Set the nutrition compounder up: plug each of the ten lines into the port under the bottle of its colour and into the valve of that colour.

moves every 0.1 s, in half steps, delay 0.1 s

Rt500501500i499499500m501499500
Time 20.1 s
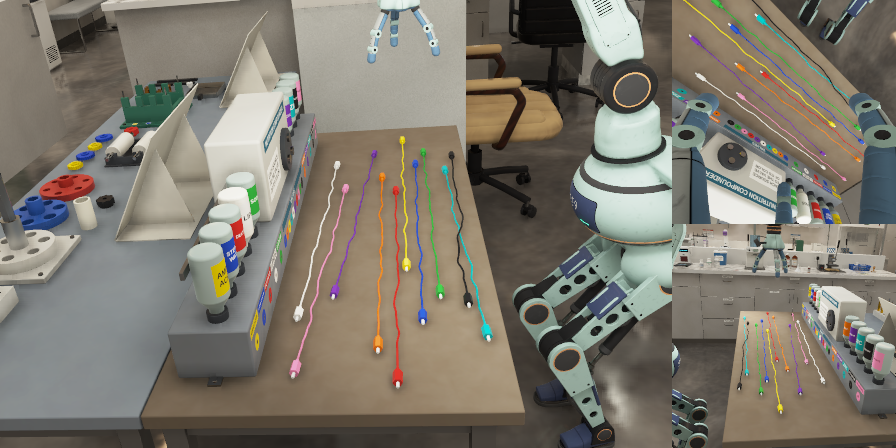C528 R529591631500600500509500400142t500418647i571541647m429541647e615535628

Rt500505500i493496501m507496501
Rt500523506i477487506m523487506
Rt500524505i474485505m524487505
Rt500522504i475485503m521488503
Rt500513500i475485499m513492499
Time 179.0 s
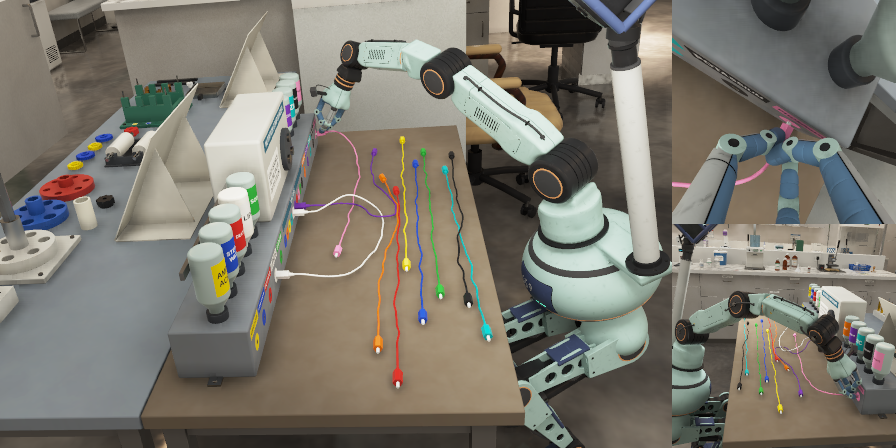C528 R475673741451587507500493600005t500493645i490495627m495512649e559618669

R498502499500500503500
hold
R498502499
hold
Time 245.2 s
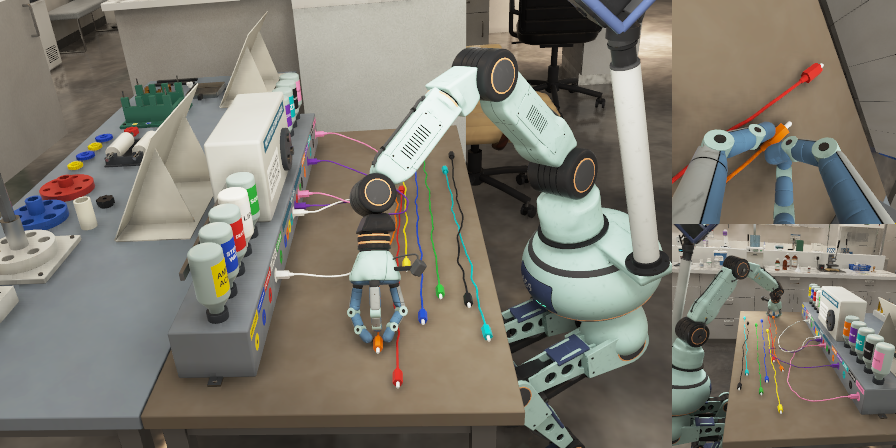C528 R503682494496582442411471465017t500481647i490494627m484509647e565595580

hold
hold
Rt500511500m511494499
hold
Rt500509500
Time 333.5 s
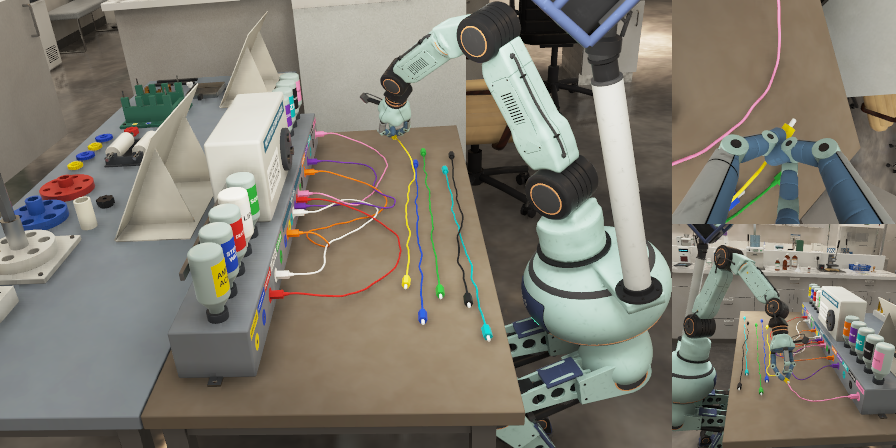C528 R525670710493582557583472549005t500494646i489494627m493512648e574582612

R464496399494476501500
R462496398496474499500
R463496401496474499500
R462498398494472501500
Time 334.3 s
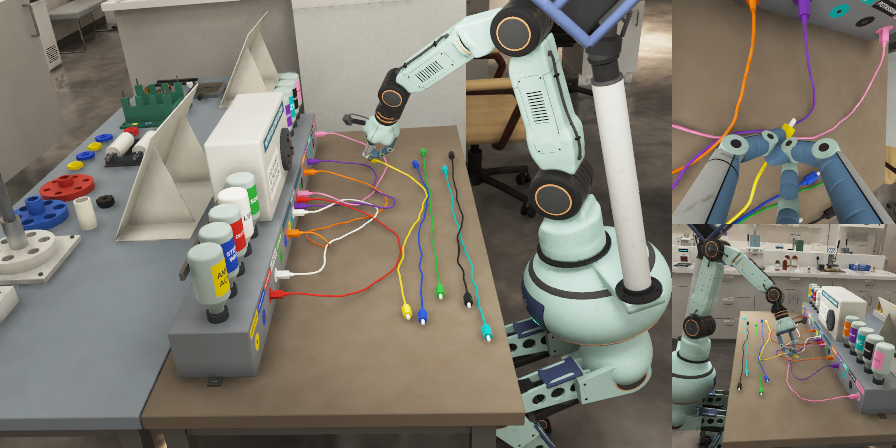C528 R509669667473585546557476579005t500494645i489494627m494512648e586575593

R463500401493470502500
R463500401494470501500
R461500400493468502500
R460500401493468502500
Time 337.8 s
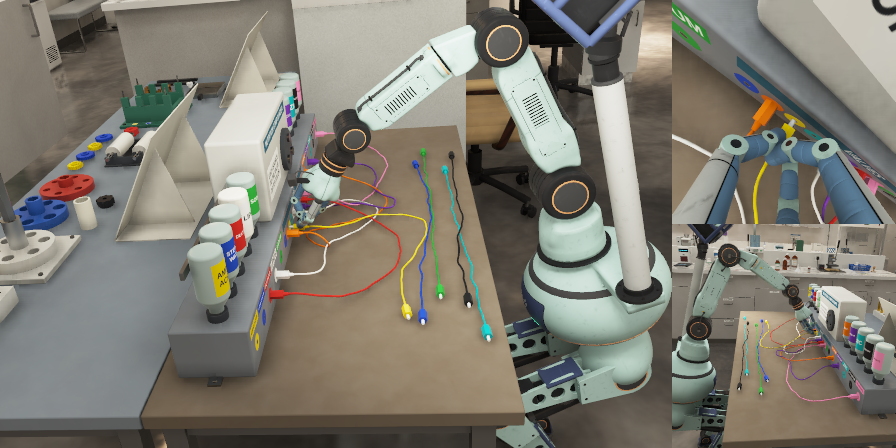C528 R465674593447585506493488599005t500494645i489494627m494512648e574579591

R493496500497504480500
R494496495500516487500
R496500495502520504500
R498504496502512514500
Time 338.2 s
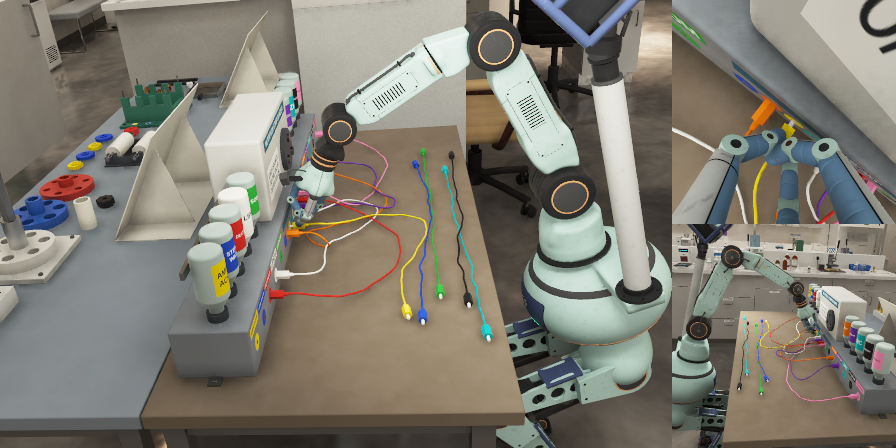C528 R465674593457590505491490599005t500494645i489494627m494512648e570581591

R498504499502496514500
R496502505501490508500
R494500505500492500500
R492500501499498494500
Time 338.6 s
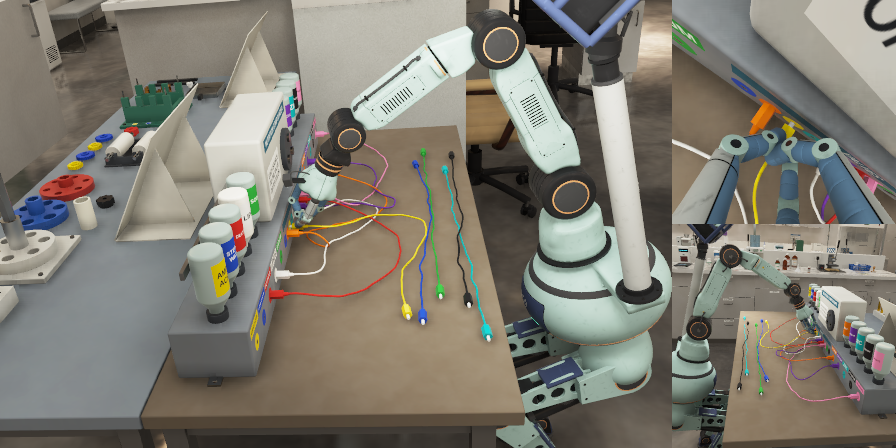C528 R464674593450586508495488599005t500494645i489494627m493512648e572580590

R490500500498500493500
hold
R494500501500500500500
R496502499500500503500
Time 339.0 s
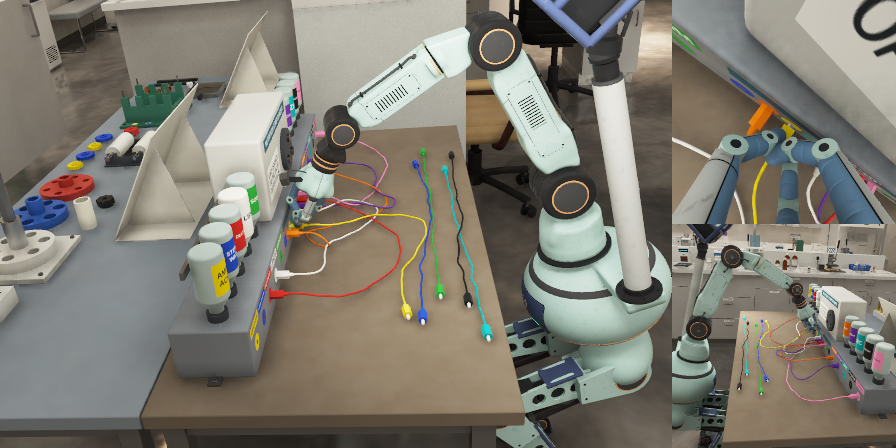C528 R464674593453588506494490599005t500494645i489494627m493512648e571581591

R498502499
R500502500
hold
hold
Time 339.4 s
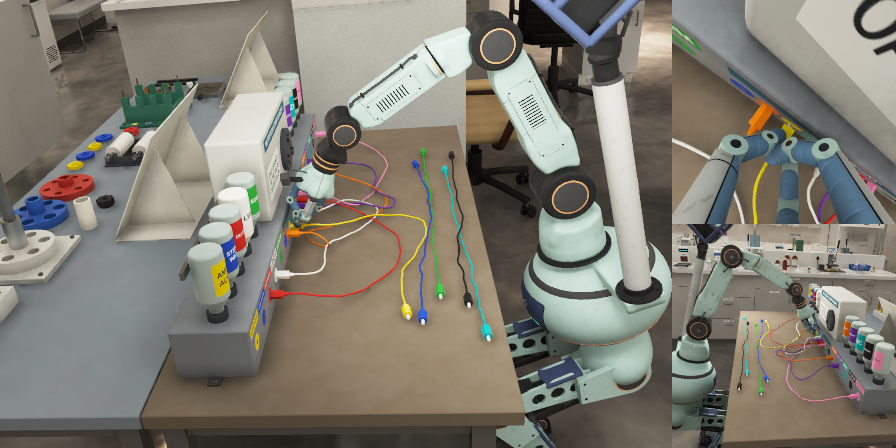C528 R464674593452588507494489599005t500494645i489494627m494512648e571581591

Rt500492500m498498499
Rt500487497m488507500
Rt500486497m490506499
Rt500485499m489508500
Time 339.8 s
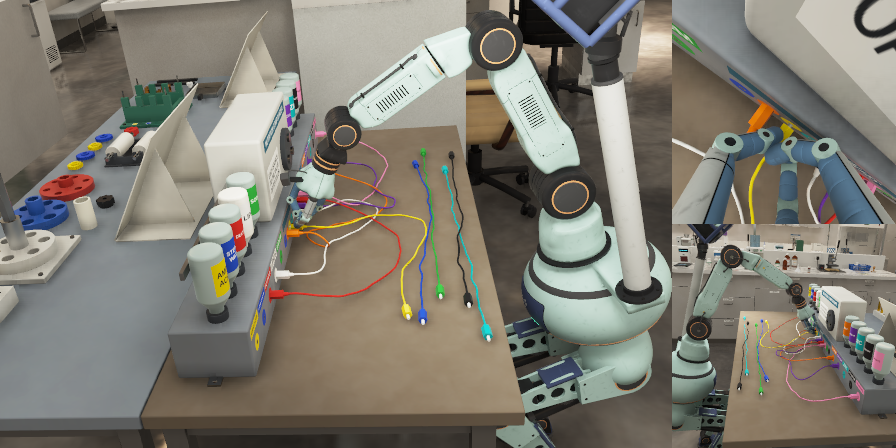C528 R464674593452588507494489599010t500488644i489494627m491512648e571581591

Rt500493502m496499500
Rt500497504m499495500
Rt500500506
Rt500505504m502497500
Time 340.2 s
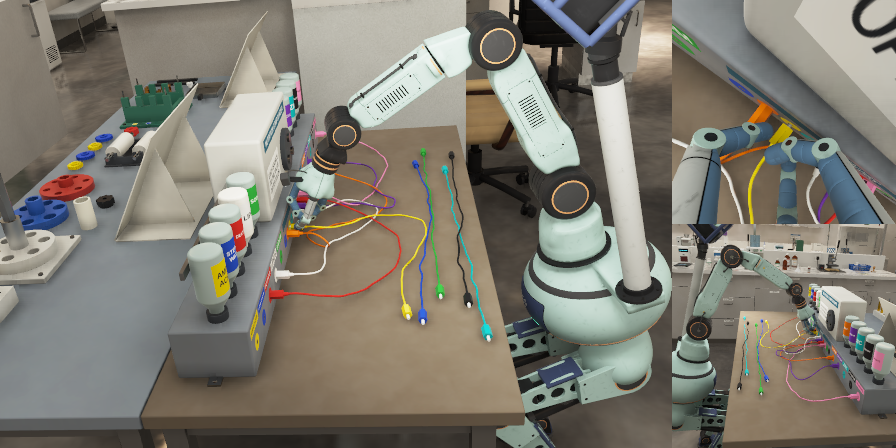C528 R464674593452588506494489599022t500479644i489494627m482516648e571581591

Rt500509499
Rt500509494
Rt500500497m500499500
Rt500492501m499499499
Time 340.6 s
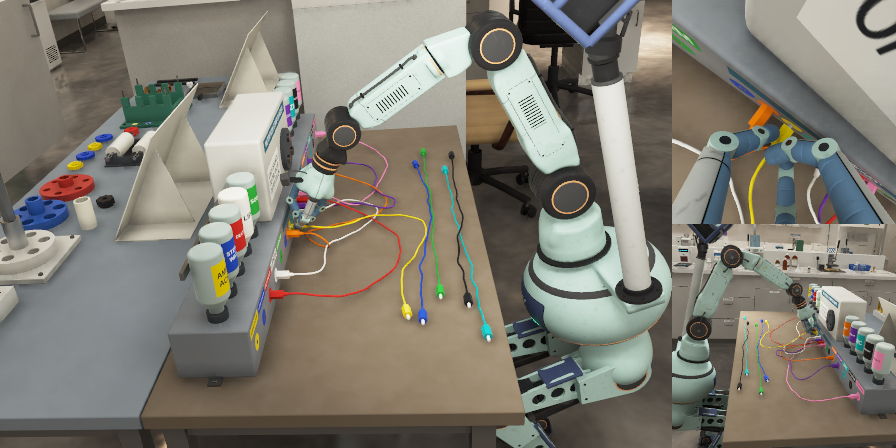C528 R463674593452588506494489599015t500486646i489494627m483513648e571581591

R503498500t500490504m499498499
R513496500503496500500t500493503
R523492500507488500500m499499500
R523490500518464499500t500498499
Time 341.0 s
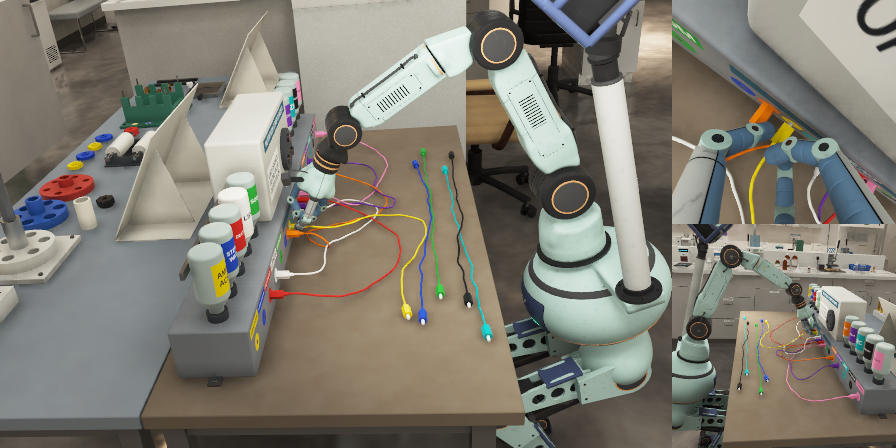C528 R465674593452588507493489599019t500480646i489494627m483511647e572580591

R520492500531440496500t500499499
R514494501542422494500t500499500
R510496500545414494500t500499501
R504498501546412492500
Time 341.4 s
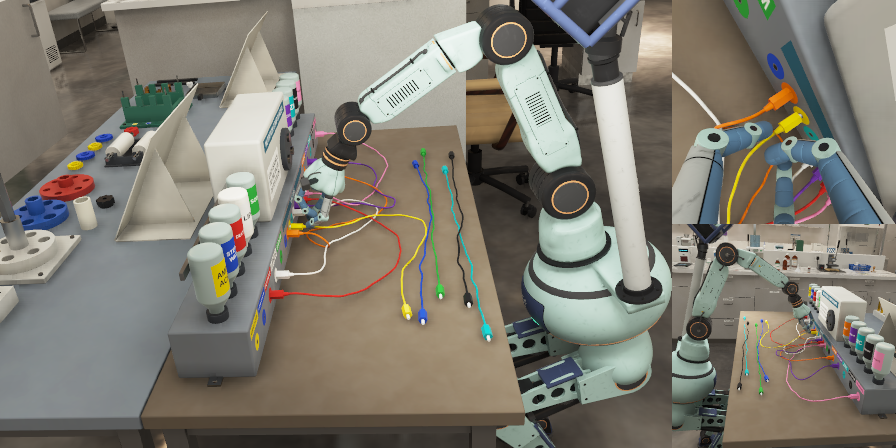C528 R469672593452587506454469584021t500477646i489494627m482511647e577578591

R502500501548410494500
R499500502542418494500
R500500500536430495500
R500500500521462499500
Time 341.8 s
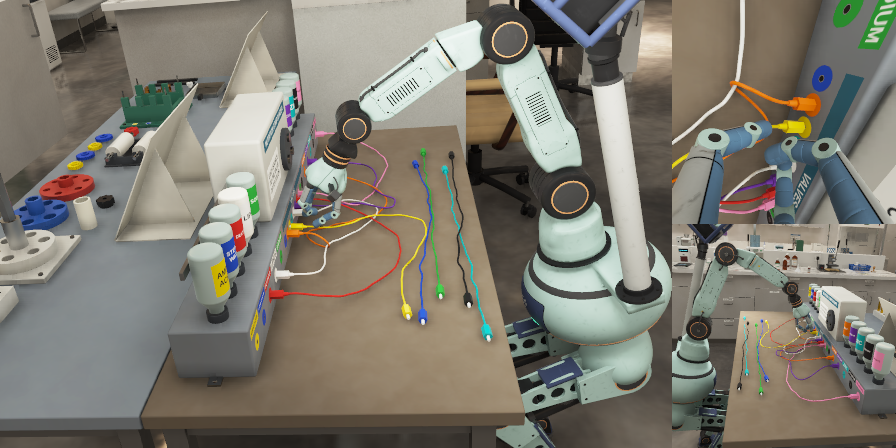C528 R470672593453588504415454526021t500477646i489494627m482511647e577578591

R500500500507486500500
hold
hold
R500502500t500509502i509505496m502498490
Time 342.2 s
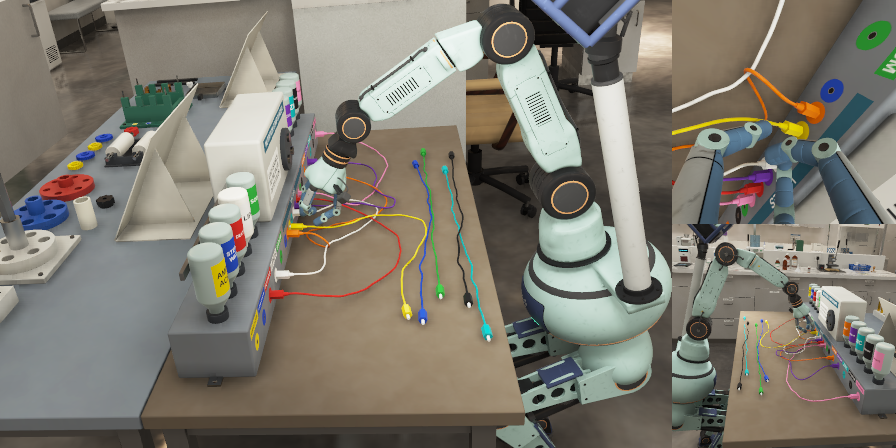C528 R470672593453588504412453507021t500477646i489494627m482511647e577578591

R498502499500502497500t500521501i527516481m502498467
R498504499m500500464
R498506499t500513499m497502475
R498508499m496502493
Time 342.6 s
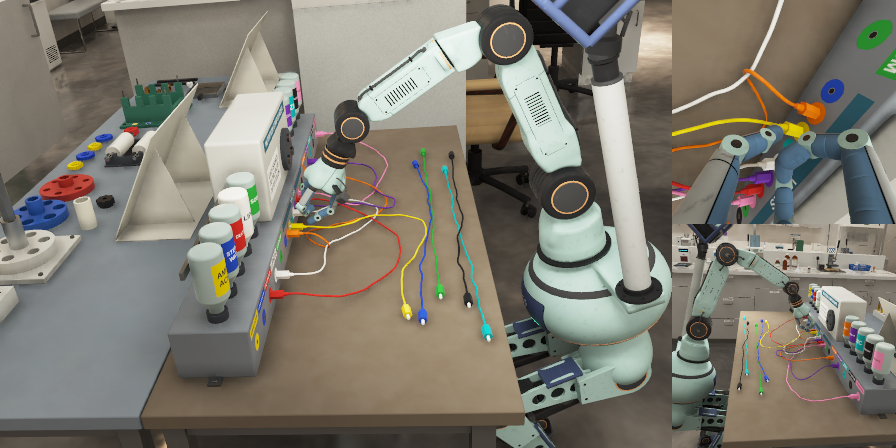C528 R469672593454589504412454508005t500494648i509505611m487507619e576579591

R497508498t500503499m498501497
Rt500502499
hold
R496500502
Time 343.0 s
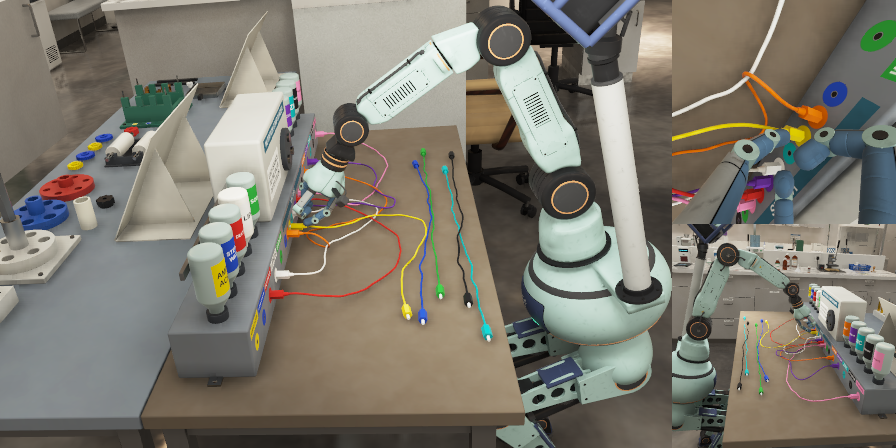C528 R469674593454589504412454508009t500499647i516510608m483509609e575579591

R493500502
R490498503
R492496501
R490496503
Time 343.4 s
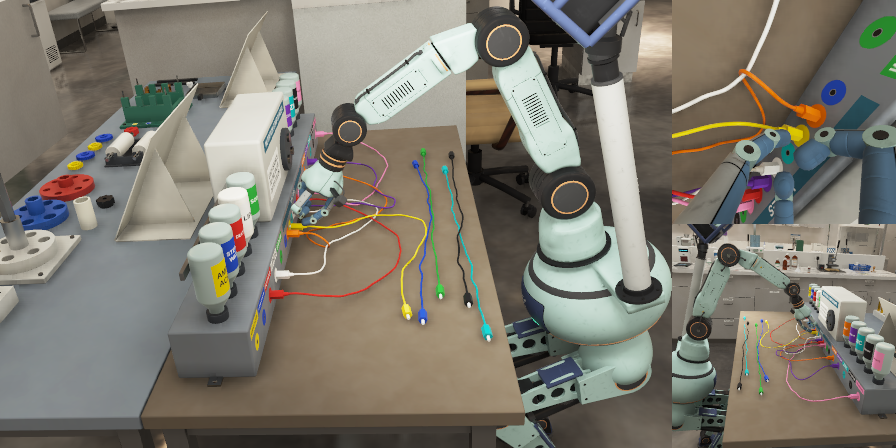C528 R468673593454589504412454508010t500499647i516510608m483509608e574579591

R490498503
R486496502t500504498
R483492502t500506497
R483494502
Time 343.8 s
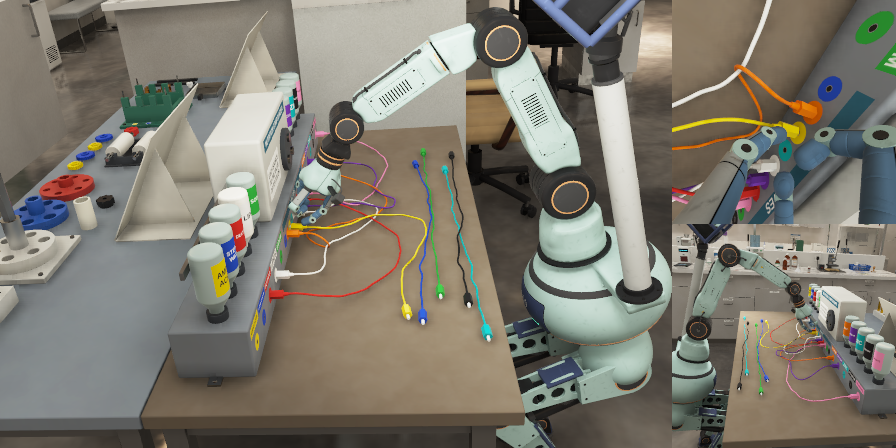C528 R467672593454589504411454508013t500494649i516510608m483509608e573580591

R484500501
R484502501t500510495
R483500499500500503500
R482502501
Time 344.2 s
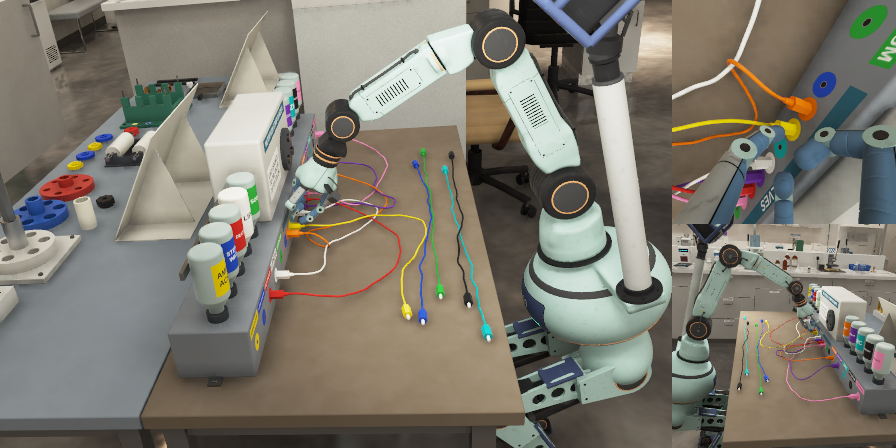C528 R465671594455589504411455508015t500492650i516510608m483509608e572580591

R480502500t500517492
R480502500t500519491
Rt500520490
R482502501t500522489
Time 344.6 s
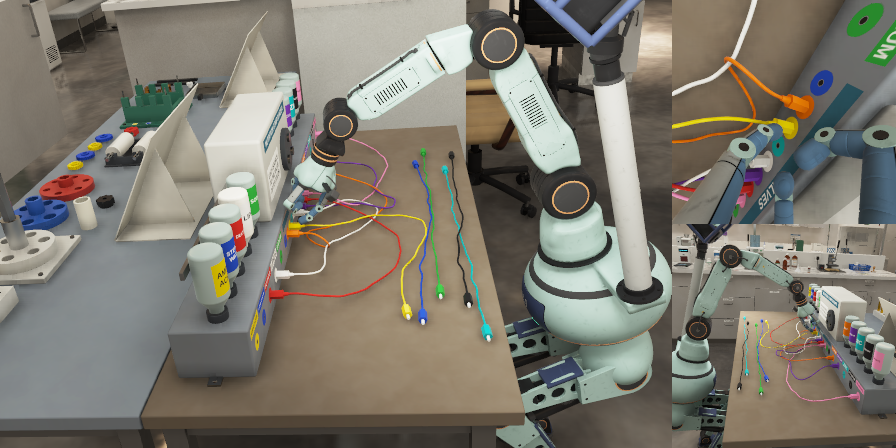C528 R464671594455589504411455508016t500489651i516510608m483509608e571581591

Rt500523488
R480502500t500524487
Rt500526486
R479506501t500527485
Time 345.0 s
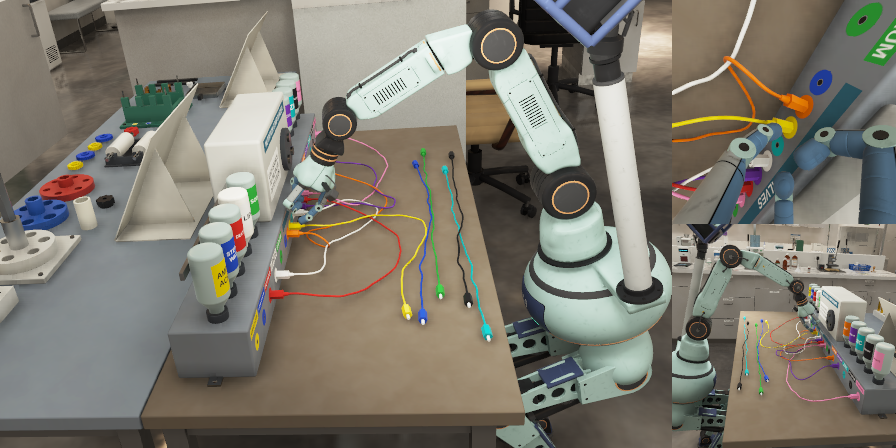C528 R464671594456590504411455508017t500489652i516510608m483509608e571581591

R483508499t500528484
R503514500t500530483
R522516497t500530482
R520500497t500527482
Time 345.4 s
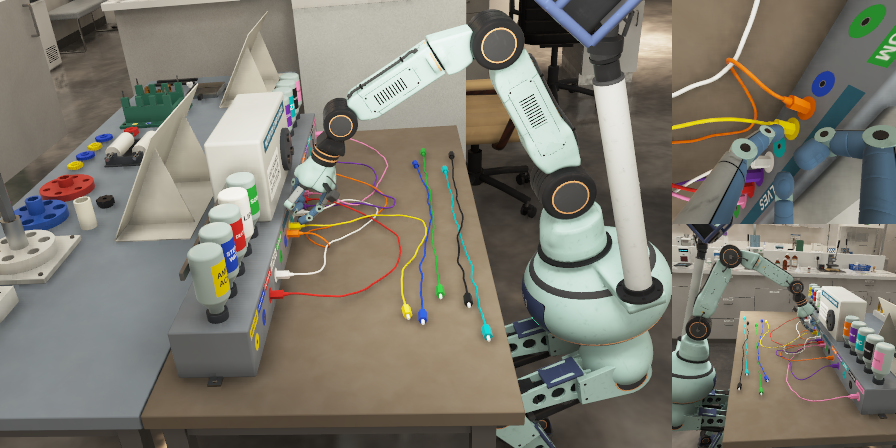C528 R466672594456590504411455508013t500495650i516510608m483509608e572580591

R511482499t500513490
R507484500t500488508
R503494500t500483512
Rt500485510
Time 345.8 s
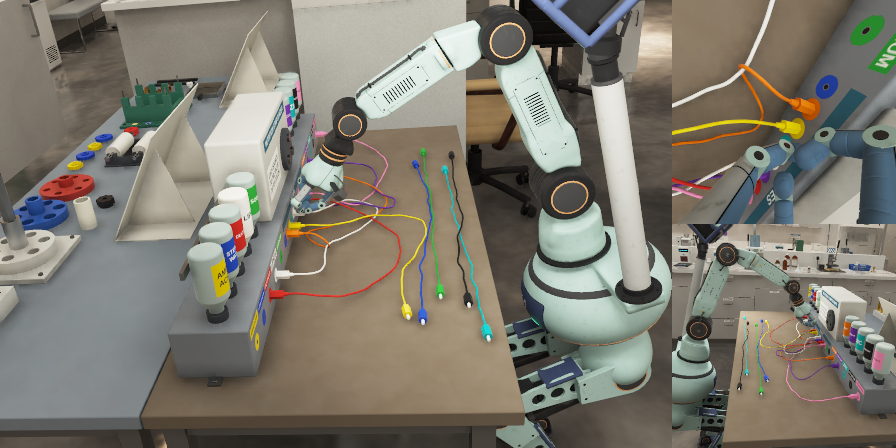C528 R468670593454588504412453508020t500516637i516510608m483509608e576578591

hold
Rt500503497i491494503m509495503
Rt500493501
Rt500482504i491495503m509495503
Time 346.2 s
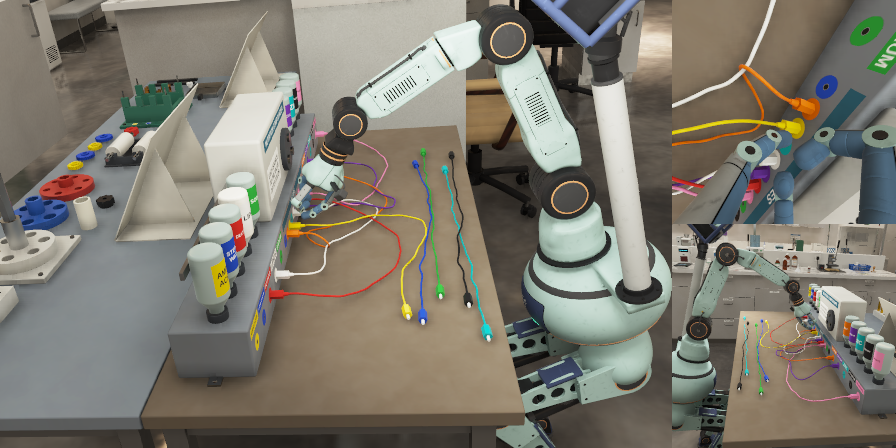C528 R469670593454588504412453508008t500502645i515509609m485509609e576578591

Rt500483504i490495502m510495502
Rt500482502i490495501m510495502
Rt500490500i490495501m509496502
Rt500495499i489496501m507498504
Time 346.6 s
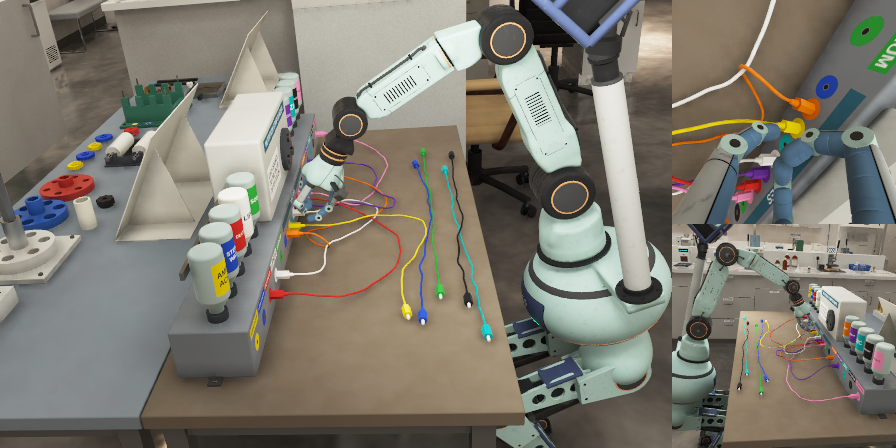C528 R469670593454588504412453508005t500484649i507502616m492503618e576578591

Rt500502497i488497501m506499504
Rt500504497i488497501m505500505
Rt500504496i488497500m504501505
Rt500504496i488496500m503502505
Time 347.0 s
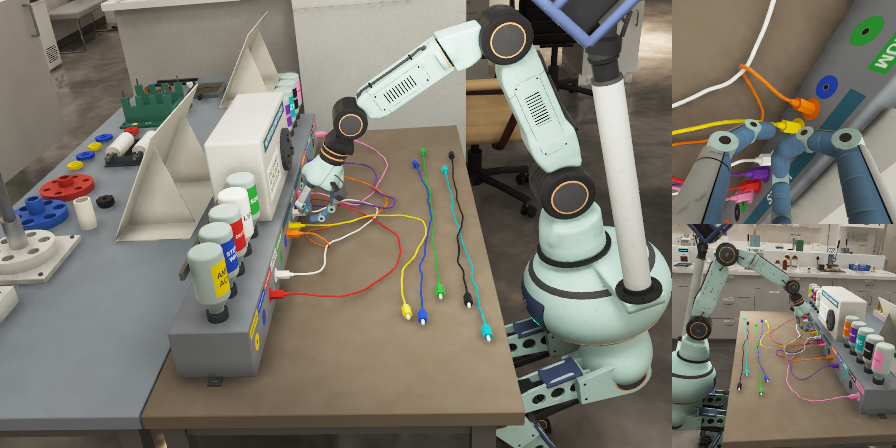C528 R469670593454588504412453508005t500481647i505499625m491501626e576578591

Rt500504496i489496499m502503506
Rt500503497i488496496m502503506
R502498501m501502506
R506486499500500503500m498501506
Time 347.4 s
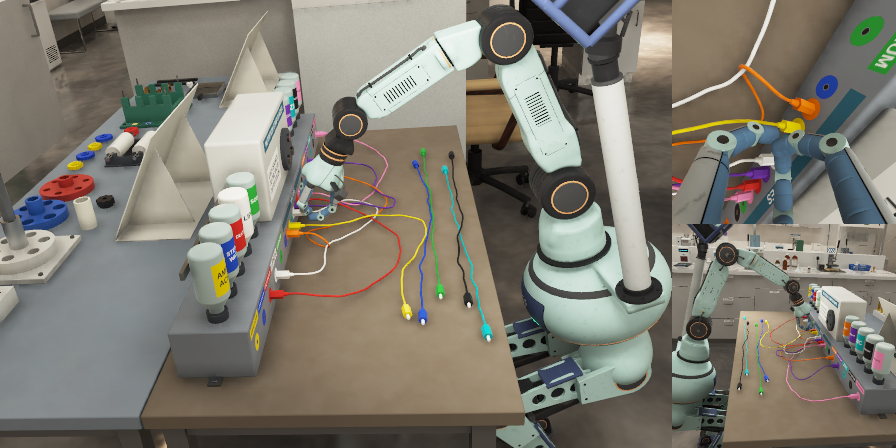C528 R469670593454588504412453508006t500486642i496495629m489506637e576578591

R515472497499498504500m496502506
R531466489499494502500t500500501m494503506
R545472481497488498500m496503504
R558482471494482491500
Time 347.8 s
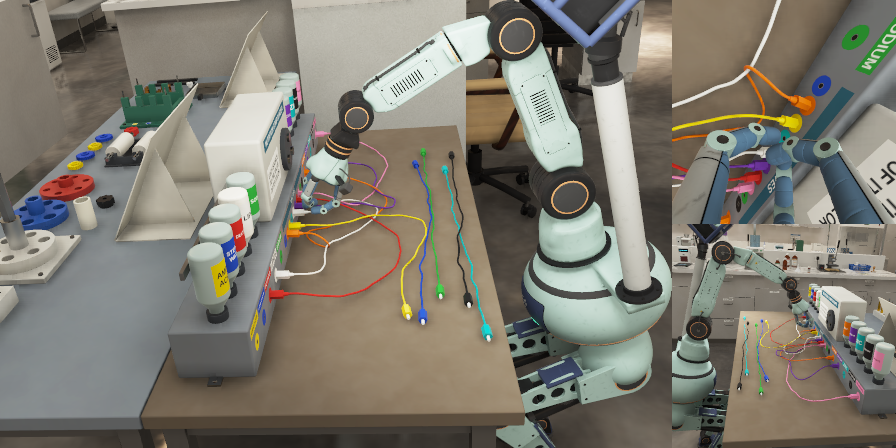C528 R472665592452588503413452506011t500487641i490495627m486508644e582576591

R570492465491476486500
R573500460488472483500
R573502460485470483500
R569504462484468485500t500499500
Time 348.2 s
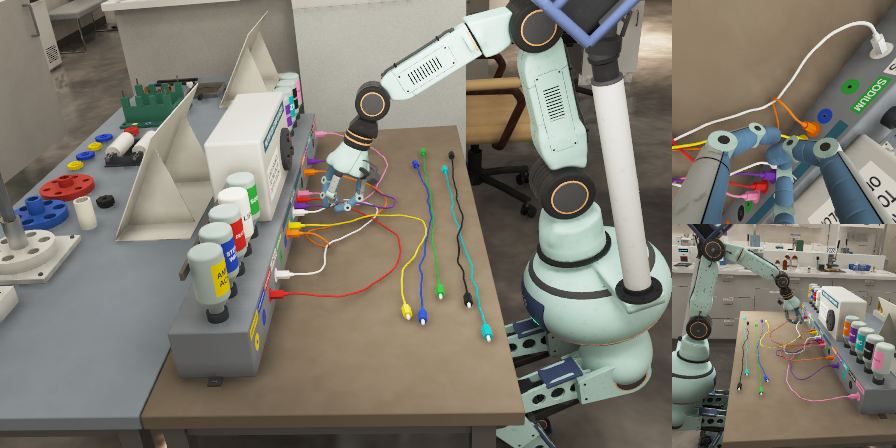C528 R486663584460591490409459494012t500487642i490495627m484510646e592574591

R569506462481468485500t500499501
R569510462479470489500
R568512464476470489500
R569512462474472491500
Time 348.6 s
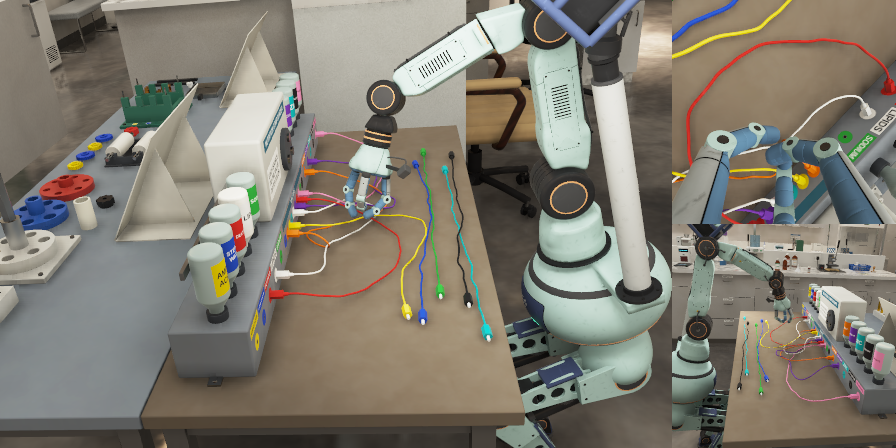C528 R500664577472592472408465480013t500486642i490495627m484510646e598573591

R569516462474476491500
R566522463474478491500
R553530470480484490500t500499500
R535540481485490486500t500499501
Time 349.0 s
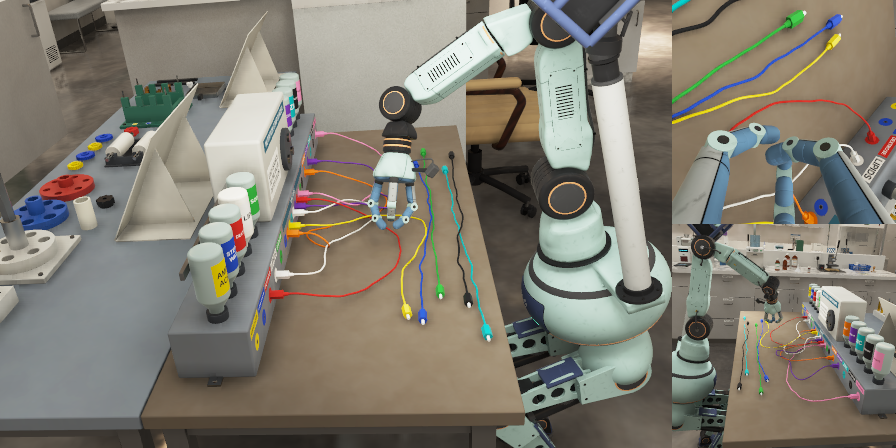C528 R517668567486585449412466468013t500486643i490495627m484510646e601572590

R516542492491496486500
R504528498497498490500
R500510500
hold
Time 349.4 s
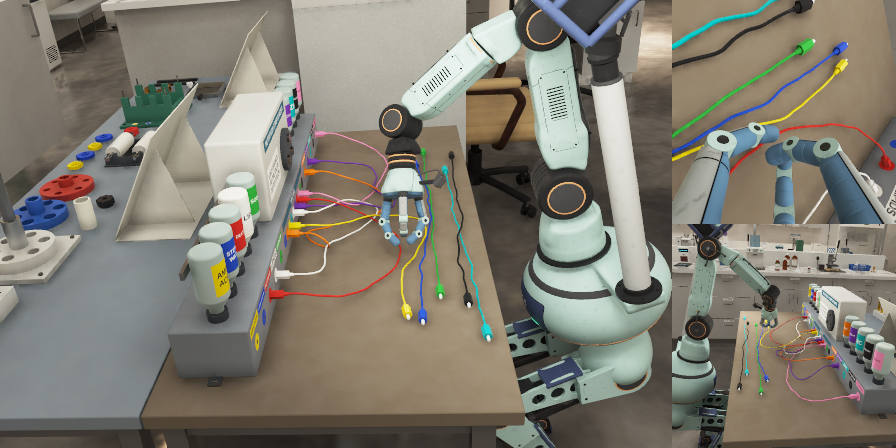C528 R522675564495582443411470466014t500485643i490495627m484510646e595573590

Rt500499500
R498498499t500499501
R497492488499496502500t500499501
R496488472498492503500t500499501
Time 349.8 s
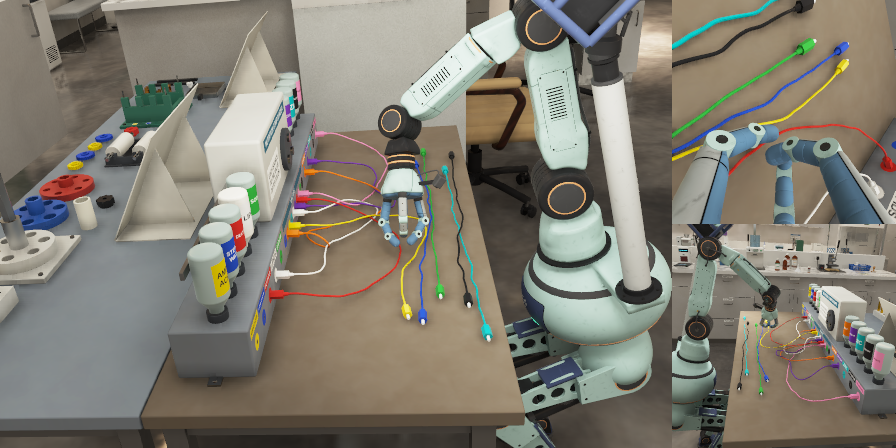C528 R522675564495582443411471465014t500485644i490495627m484510646e594573591

R497492455498490503500
R495496441499490502500
R492496426500492500500t500499501
R490496414501496498500t500498501
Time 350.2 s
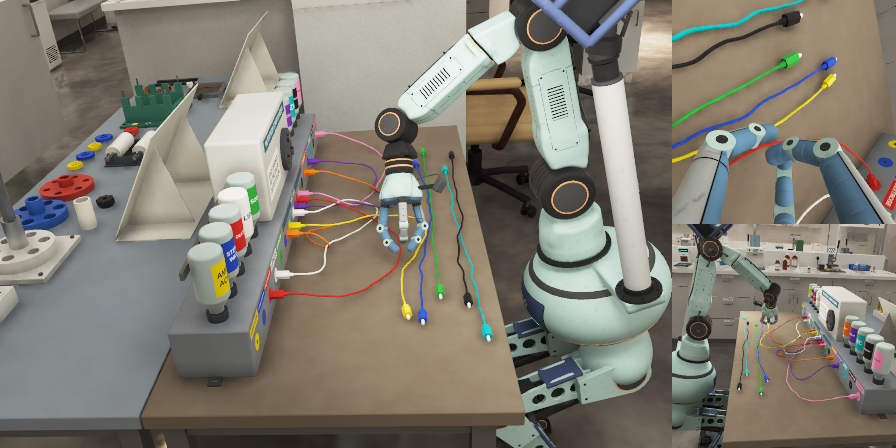C528 R520673553498582442414469459015t500484645i490495627m484510646e593573591

R492500408501498498500t500498501
R491500407t500498501
R491500413498498499500
R494502422
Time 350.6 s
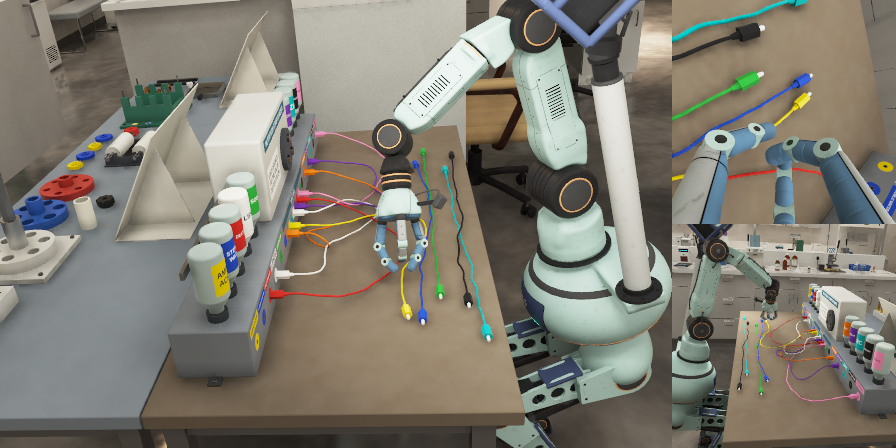C528 R518673533500582443414471457016t500481646i490495627m484510646e589574591

R493508440498496499500
R494510455498494499500
R497508478
R499504492
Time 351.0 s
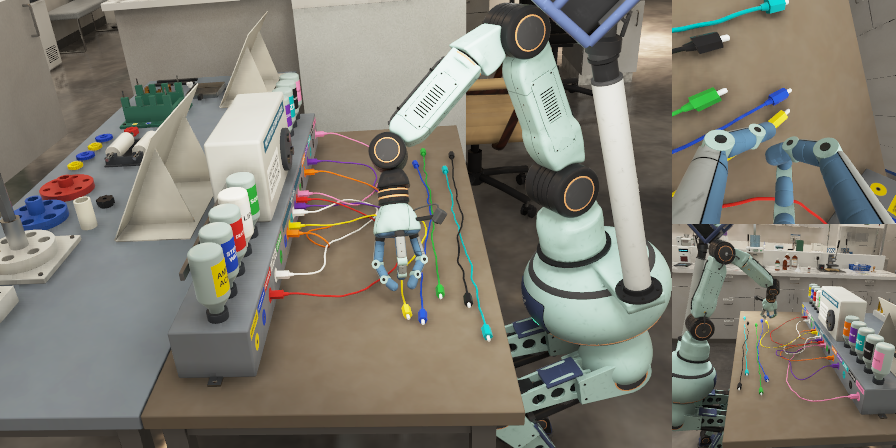C528 R517675521503582443416472454017t500481646i490495627m484510646e582577588

hold
hold
R503508490
R505518476
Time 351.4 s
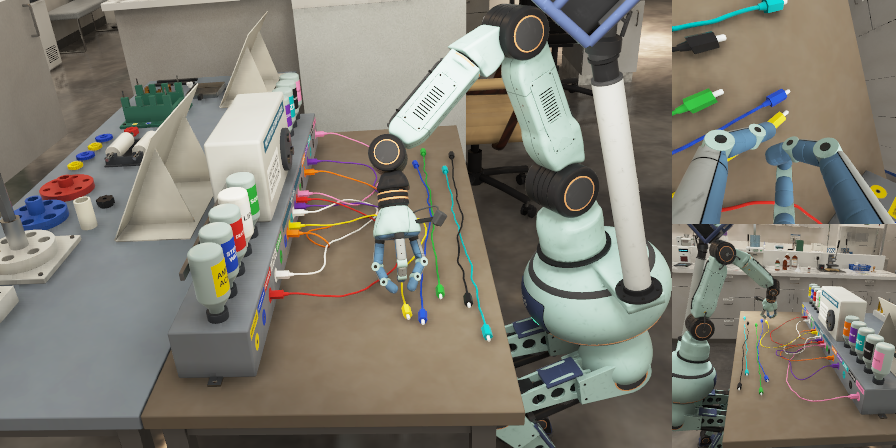C528 R517675521503582443416472455017t500481646i490495627m484510646e581577588

R503528477
R502534484499498502500
R500528493
R501520498
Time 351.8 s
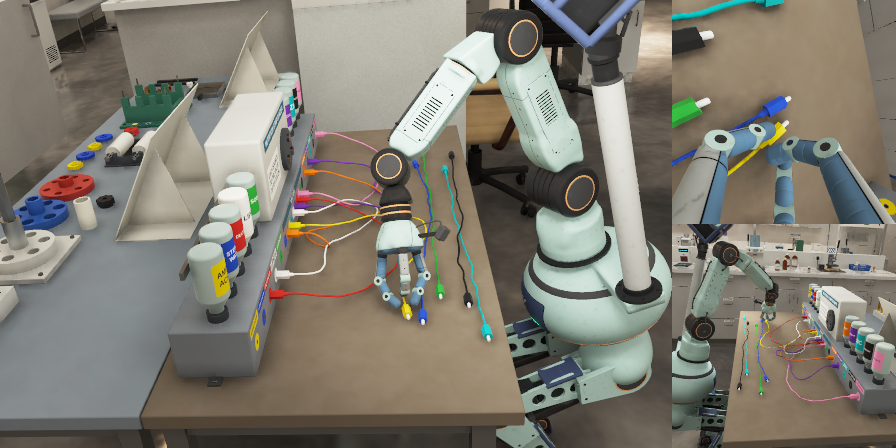C528 R518680517503582443416471454017t500481646i490495627m484510646e578578585

hold
R500504500
R500500500
hold
Rt500509500m509495500
Rt500511500m511493499
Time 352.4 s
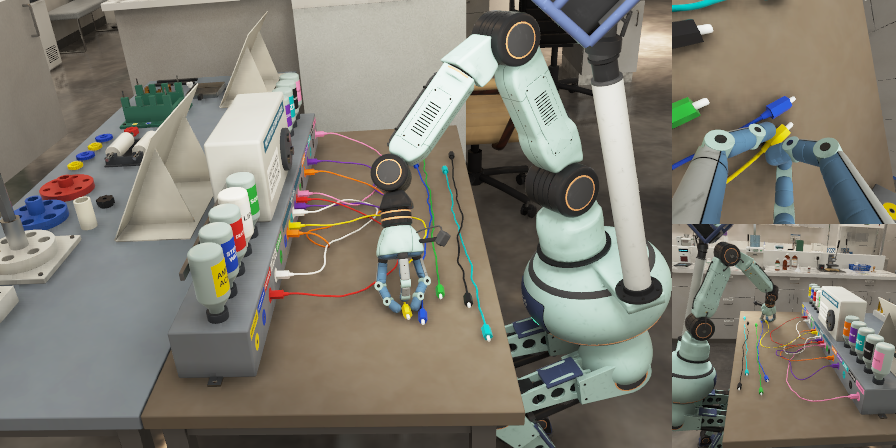C528 R518683516503582442416471454017t500481646i490495627m484510646e576579585

hold
Rt500509499m511493496
Rt500513496m514489493
Rt500516493
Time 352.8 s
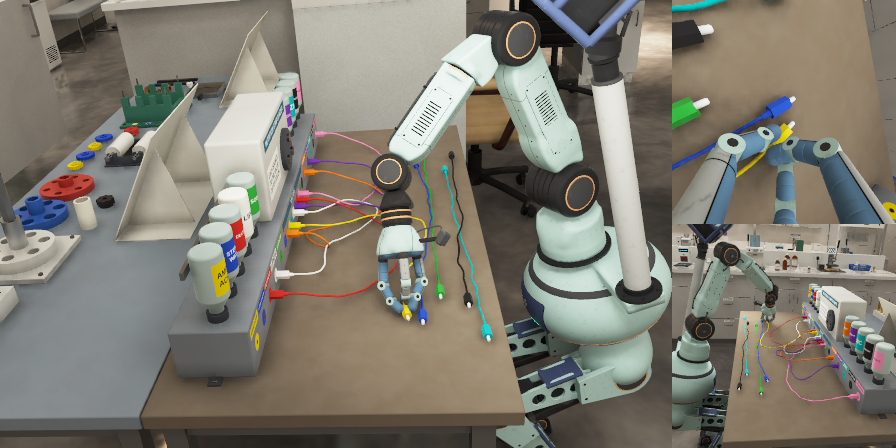C528 R518683516503582442416471454008t500488648i490495627m490508648e576579585

Rt500517491
Rt500516490
Rt500513490
hold
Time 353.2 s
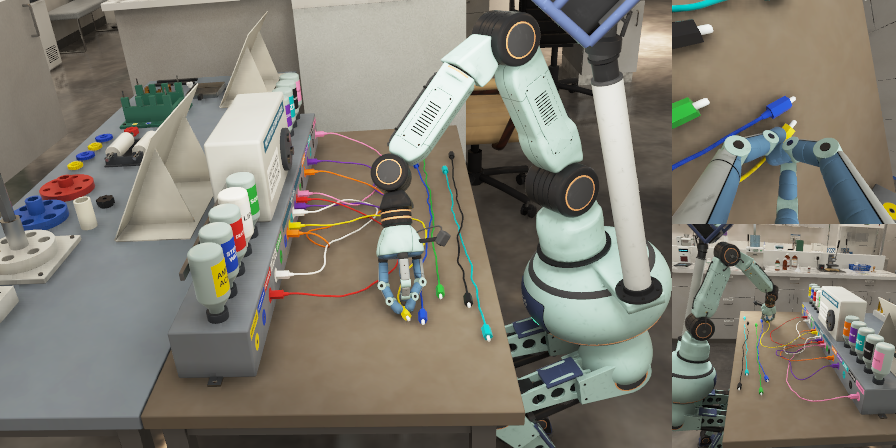C528 R518683516503582442416471454005t500494647i490495627m492512649e576579585

hold
hold
R500498500
R500488500499500502500
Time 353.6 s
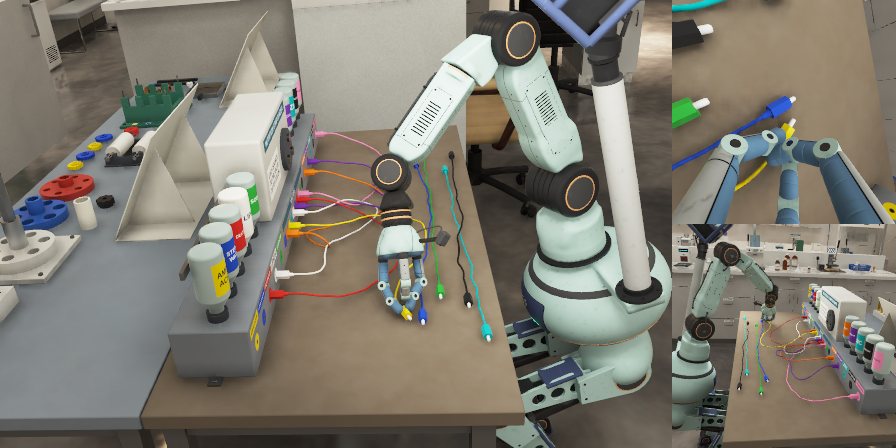C528 R518683516503582442416471454005t500494645i489495626m493512649e576579585

R500474500498502503500
R497460498499508502500
R489452491502514497500
R473458482507522490500
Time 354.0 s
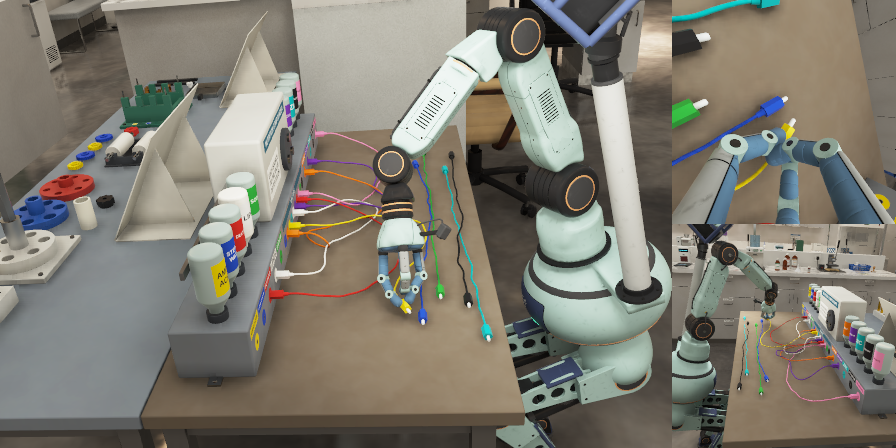C528 R517678516501581442415469456005t500494645i489495626m494512649e580577586

R459468471510528487500
R458480470511530486500
R459488471512532484500
R461492472511534486500
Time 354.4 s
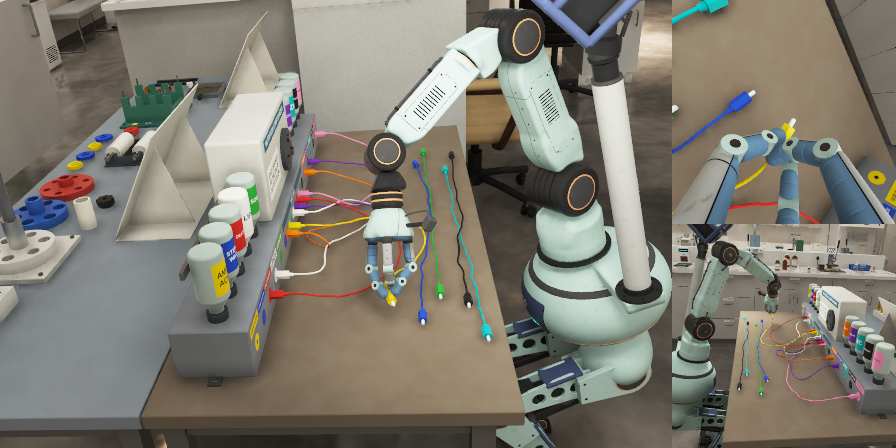C528 R510671511497585448406480471005t500494645i489495626m494512649e578578584

R464494475511534489500
R465494476513536490500
R470496477512536491500
R470498477510536493500
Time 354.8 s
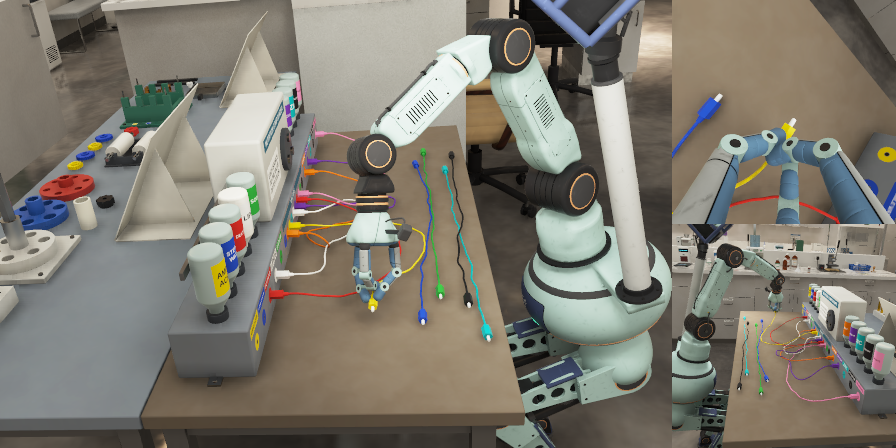C528 R502669506494590457401491495005t500494645i489495626m494512649e572581579

R471498478509536494500
R473498479508538496500
R473498479507538498500
R473500479506538499500
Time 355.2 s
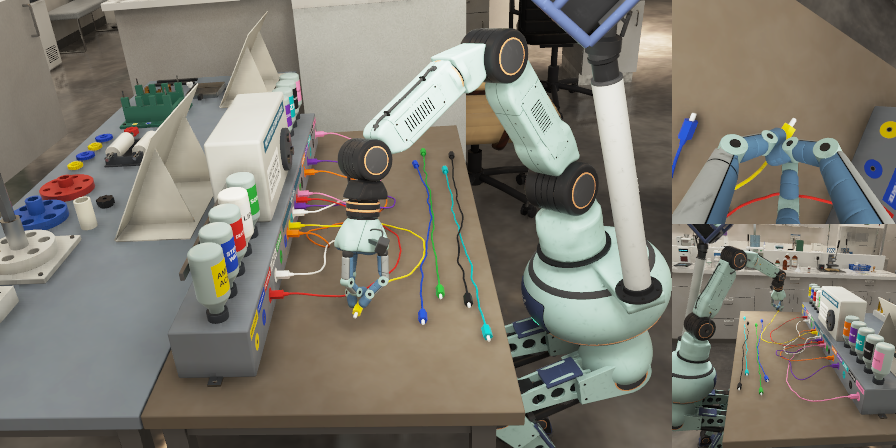C528 R496669502488594467402495521005t500494645i489495626m494512649e568585574

R473500479504538501500
R473500482506538502500
R475500481505538504500
R475500481504538505500
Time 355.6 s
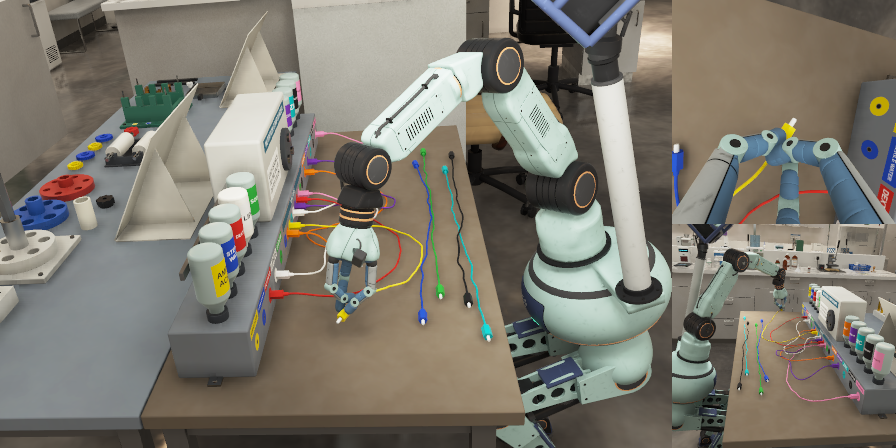C528 R489669498480595476412494547005t500494645i489495626m494512649e565588569

R473500482501538506500
R473500482500538507500
R473502482500536507500
R472502481498536509500
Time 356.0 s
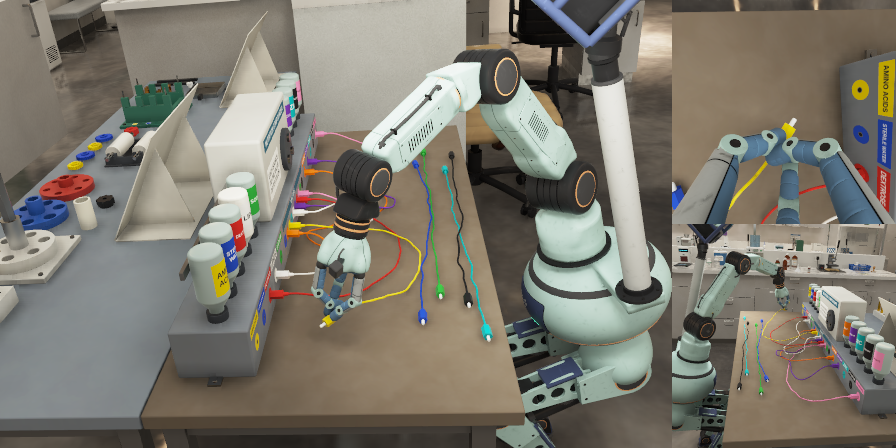C528 R483669495470594485430489570005t500494645i489495626m494513648e562591563

R471502482497536510500
R471502482496536512500
R469502481496536512500
R468506483493536512500
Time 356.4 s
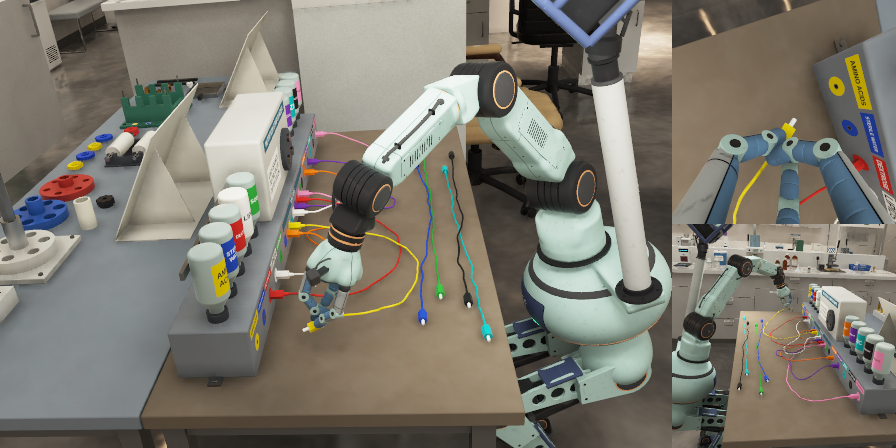C528 R476669491461592492452487587005t500494645i489495626m494513648e560596557

R467508484492534514500
R464510488493534515500
R459514491495532514500
R455518496494526511500
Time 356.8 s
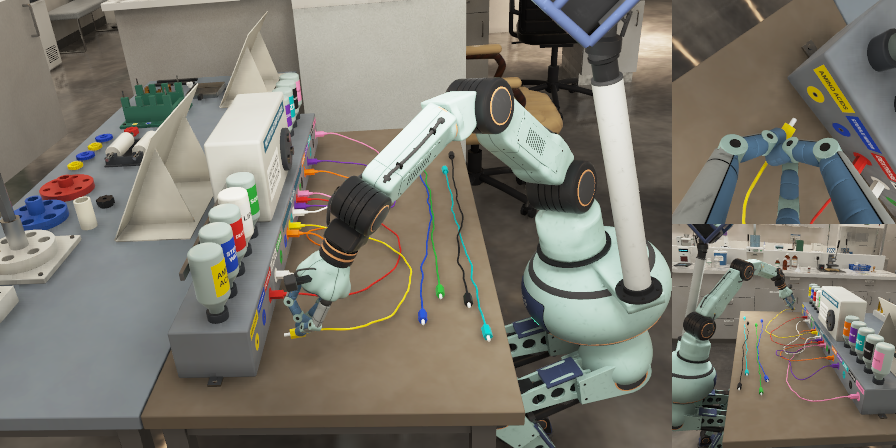C528 R469671488451587500477487597005t500494645i489495626m494513648e557602551

R459518501495516506500
R476512502496508505500
hold
hold
